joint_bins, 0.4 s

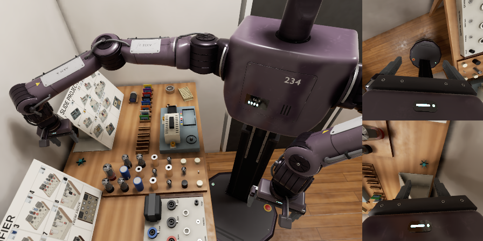R joints 96 72 -117 46 -80 7 -155, 379 -694 175, -13 -10 -99, 65 -76 -1, 60. L joints 136 8 -143 136 -30 8 24, 305 97 197, 0 0 -100, 8 -100 0, 110. Torso joints 836. Base. Camera 640 1 864, -60 -34 -73, -46 89 -4

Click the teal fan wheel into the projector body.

125 122 124 114 129 134 123 139 128 128 128 128 128 128 128 255 128 128 128 128
